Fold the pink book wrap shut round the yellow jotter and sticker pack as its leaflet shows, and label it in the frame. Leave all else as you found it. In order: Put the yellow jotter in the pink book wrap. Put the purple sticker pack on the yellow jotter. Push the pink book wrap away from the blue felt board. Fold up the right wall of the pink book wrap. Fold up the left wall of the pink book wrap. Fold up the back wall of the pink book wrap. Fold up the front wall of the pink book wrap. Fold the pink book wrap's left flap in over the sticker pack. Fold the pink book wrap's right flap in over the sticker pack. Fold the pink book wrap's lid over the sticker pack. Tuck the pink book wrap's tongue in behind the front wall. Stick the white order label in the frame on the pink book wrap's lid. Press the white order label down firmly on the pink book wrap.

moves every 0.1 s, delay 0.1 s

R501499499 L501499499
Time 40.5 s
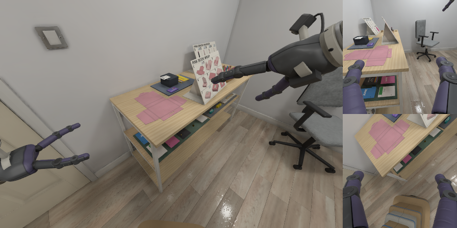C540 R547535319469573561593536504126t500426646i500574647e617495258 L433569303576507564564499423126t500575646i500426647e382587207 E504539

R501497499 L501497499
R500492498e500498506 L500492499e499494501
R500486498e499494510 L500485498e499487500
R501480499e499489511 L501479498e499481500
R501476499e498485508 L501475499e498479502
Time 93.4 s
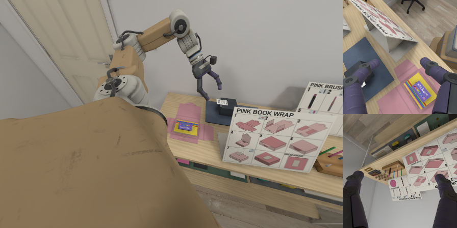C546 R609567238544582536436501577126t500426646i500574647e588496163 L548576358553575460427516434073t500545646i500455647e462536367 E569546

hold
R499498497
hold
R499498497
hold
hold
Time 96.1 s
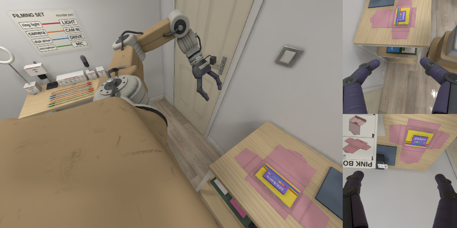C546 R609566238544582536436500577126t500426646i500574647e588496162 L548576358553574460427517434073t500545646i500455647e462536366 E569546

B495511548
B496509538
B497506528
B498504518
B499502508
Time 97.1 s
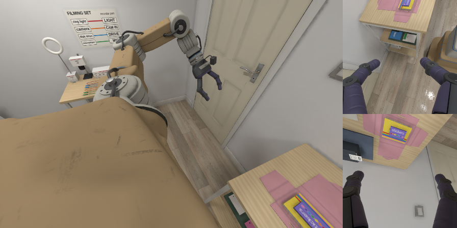C546 R609566238544582537436500577126t500426646i500574647e588496162 L548576358553575460427517434073t500545646i500455647e462536367 E569546

R499516498e510530503 L499515498e503519501
R500521498e510535504 L499521498e503524501
R500526498e510537505 L499525498e502525501
R499526498e509535505 L499525499e501524501
R499521498e506529504 L499520499e502522501
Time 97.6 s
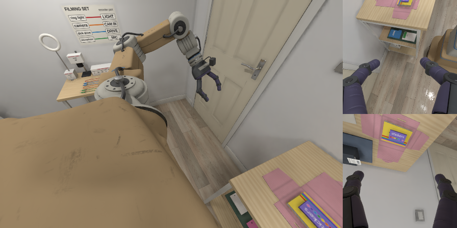C546 R608568238544582537436500577126t500426646i500574647e592503163 L548578358553575460427516434073t500545646i500455647e461537367 E569546

R499519499e504526503 L499518498e503521501
R499519499e504527503 L499519498e503522501
R499520498e503526503 L500519498e503522501
R499521498e503524502 L500520498e503523501
R500518499e501521502 L499518498e503522501
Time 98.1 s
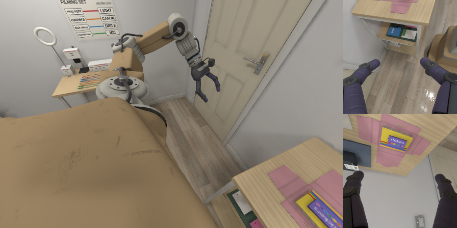C546 R607568237544582537436500577126t500426646i500574647e594506164 L547578358553575460427517434073t500545646i500455647e461538366 E569546

R500519499e501521502 L499519498e503523501
R499520499e501521502 L499519499e503523501
R499520498e501521501 L499520498e503523501
R499519498e501521501 L499519498e503523501
R499518498e501520501 L499517498e504523501
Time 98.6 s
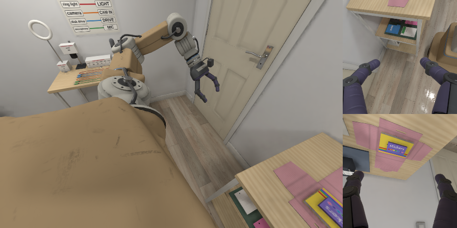C546 R606568237544582537436500577126t500426646i500574647e594506163 L546578357553575460427517434073t500545646i500455647e460538366 E569546

R499513499e500517501 L499513499e505522501
R499507499e499511501 L500507499e505516501
Le504507501
hold
L499499498
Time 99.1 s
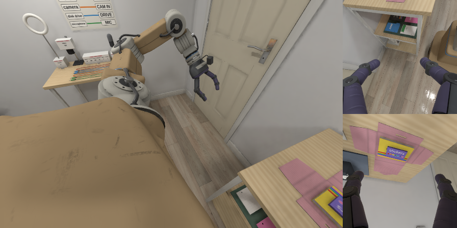C546 R605566237544582537436500577126t500426646i500574647e592504163 L545576357553574460427517434073t500545646i500455647e460538366 E569546

hold
hold
E493500
E473500
E442500
E408500
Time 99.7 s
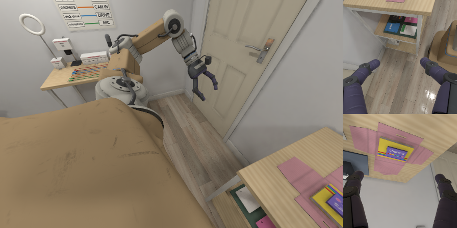C546 R605566240543582538434500575126t500426646i500574647e594504166 L541576358554575461429517432073t500545646i500455647e456538365 E567546

E378500
E358500
E348500
E351500
E366500
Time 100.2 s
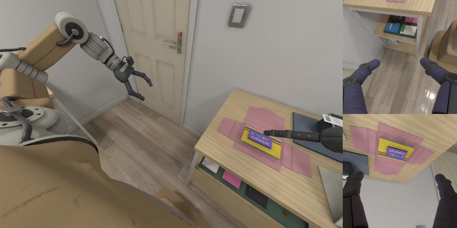C546 R581566297514582556403500524126t500426646i500574647e615504230 L461576358567575499481517403073t500545646i500455647e387538314 E532546

E391500
E425500
hold
hold
hold
